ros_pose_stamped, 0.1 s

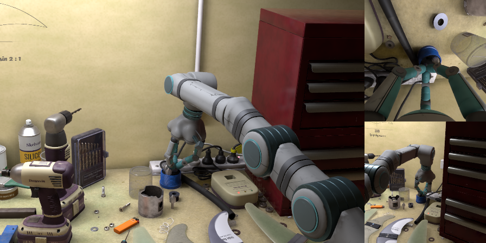R 40 -825 970, 14 -22 -96, 81 -53 24, 4, tips 0 -9 177, 11 8 177, -11 8 177. Camera 622 442 1618, -40 -85 -34, -91 41 4
pose: {position: {x: 0.0398, y: -0.8246, z: 0.9705}, orientation: {x: 0.876, y: 0.464, z: 0.008, w: 0.133}}
gripper: {position: 0.0037}
thumb: {thumb_x: 0.0000, thumb_y: -0.0085, thumb_z: 0.1768}
index: {index_x: 0.0108, index_y: 0.0078, index_z: 0.1771}
middle: {middle_x: -0.0107, middle_y: 0.0077, middle_z: 0.1770}

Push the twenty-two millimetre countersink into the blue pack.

pose: {position: {x: 0.0408, y: -0.8233, z: 0.9552}, orientation: {x: 0.877, y: 0.464, z: 0.013, w: 0.124}}
gripper: {position: 0.0000}
thumb: {thumb_x: 0.0000, thumb_y: -0.0074, thumb_z: 0.1767}
index: {index_x: 0.0056, index_y: 0.0034, index_z: 0.1748}
middle: {middle_x: -0.0061, middle_y: 0.0033, middle_z: 0.1751}
